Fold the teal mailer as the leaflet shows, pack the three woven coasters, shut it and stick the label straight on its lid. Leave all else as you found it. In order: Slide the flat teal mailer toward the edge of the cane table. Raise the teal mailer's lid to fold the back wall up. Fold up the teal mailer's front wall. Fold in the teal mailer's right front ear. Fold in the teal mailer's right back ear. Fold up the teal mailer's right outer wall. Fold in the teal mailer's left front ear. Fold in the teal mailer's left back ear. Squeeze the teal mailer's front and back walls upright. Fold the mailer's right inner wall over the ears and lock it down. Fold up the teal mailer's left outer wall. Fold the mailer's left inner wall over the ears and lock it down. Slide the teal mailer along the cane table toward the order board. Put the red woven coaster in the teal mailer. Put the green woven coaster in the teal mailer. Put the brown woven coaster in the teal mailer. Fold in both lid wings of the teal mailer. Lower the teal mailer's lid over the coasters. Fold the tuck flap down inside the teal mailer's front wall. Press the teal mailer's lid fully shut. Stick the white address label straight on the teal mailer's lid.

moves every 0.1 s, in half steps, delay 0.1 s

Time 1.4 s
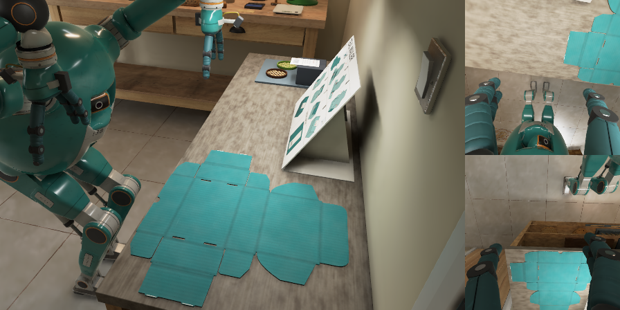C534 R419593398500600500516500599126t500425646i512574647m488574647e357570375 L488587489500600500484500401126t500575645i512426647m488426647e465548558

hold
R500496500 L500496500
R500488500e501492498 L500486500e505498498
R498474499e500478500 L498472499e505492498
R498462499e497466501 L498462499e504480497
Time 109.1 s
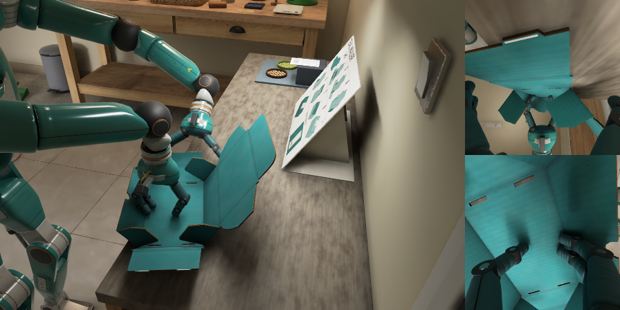C534 R465641399500600501403500523045t500469645i512533646m488530646e403565360 L474639441482561423597498475126t500602626i512400630m488399629e424579521

hold
hold
R498528499i500496500 L504500497500496500500
R498512499t500489502 L491502486500484500500
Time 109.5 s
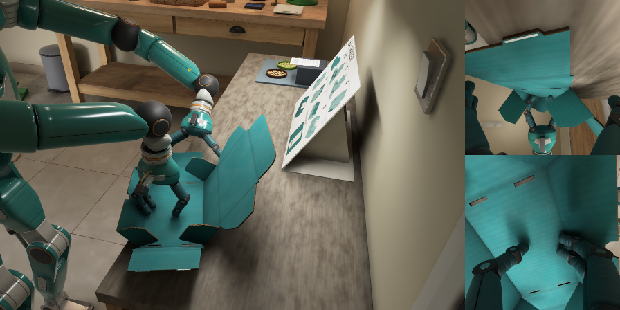C534 R465641399500600501403500523045t500470645i512533647m488530646e403565360 L474639441482561423597497475126t500602626i512400630m488399629e424579522

R502496496503496504500i500495500 L478502477500470500500
R512494490503484504500t500489502i500497500 L470500471500462500500
R520496484504470502500t500493501i500501500 L470496471500464500500
R520500484504464502500t500505499 L478500481500478500500
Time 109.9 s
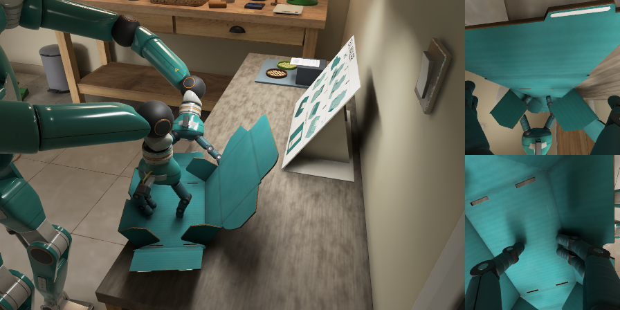C534 R466640398499600502402499519052t500460647i512529647m488530646e404564360 L471639437497562421600498494126t500602626i512400630m488399629e421577530

R516504483503468504500t500509498 L490502493
R512506490501478503500
R507504495500488500500 L500504500
Rt500502500
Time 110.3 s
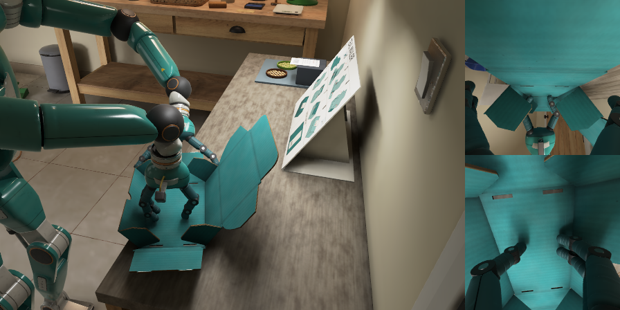C534 R470640394497600503400497497047t500466646i512530647m488530646e404565365 L469639435505562421600497504126t500602626i512400630m488399629e420575533

hold
hold
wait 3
R497506501 L499504502
hold
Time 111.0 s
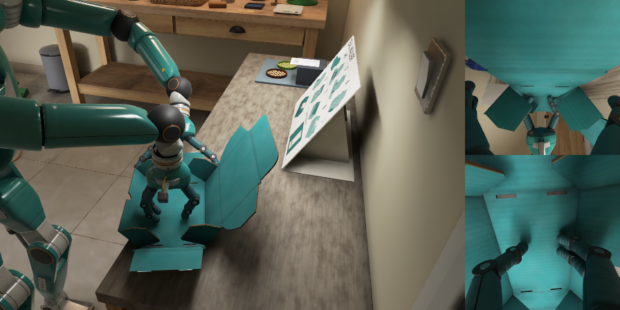C534 R470640394497600502400497494045t500468646i512530647m488530646e404565365 L469639435504562421600497503126t500602626i512400630m488399629e420575533

hold
hold
R500506500
R500512500
R500516500
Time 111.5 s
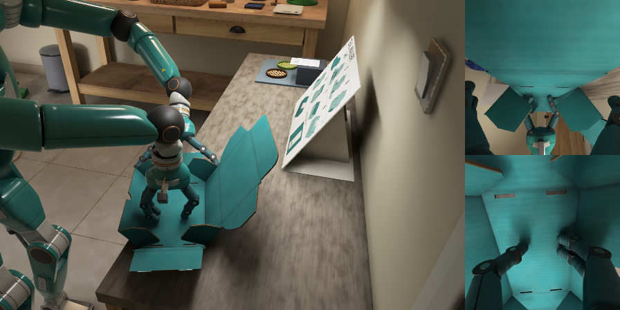C534 R470641394497600502400497495045t500469646i512530647m488530646e404565365 L469639435504562421600497503126t500602626i512400630m488399629e420575533

R497522501
R496526500
R496528500t500497501
R494530499t500496501
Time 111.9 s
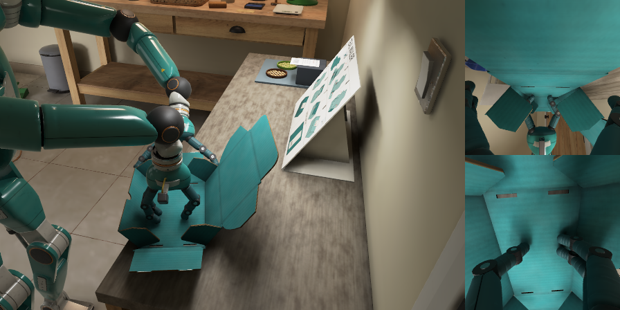C534 R471641394499600502400499495043t500471645i512531646m488530646e404566366 L468639435504562421600497503126t500602626i512400630m488399629e419576533

R494532499
Rt500495502
Ri500499501
Rt500494503
hold
